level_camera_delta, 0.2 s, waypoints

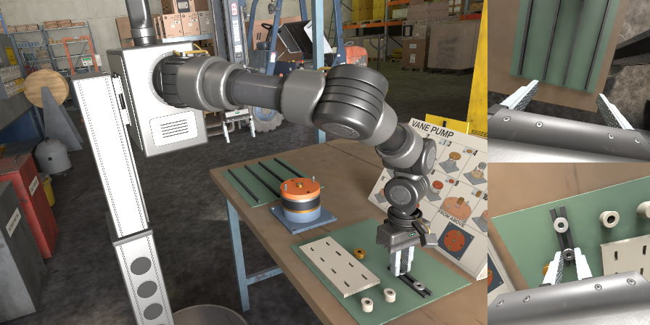R 313 554 636, 0 100 0, -93 0 -36, 23. L -60 427 1392, 9 97 -23, -93 0 -37, 110. Base. Camera 575, -4 37 93, 99 11 0

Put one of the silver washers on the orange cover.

R495491506500500500477 B500500500
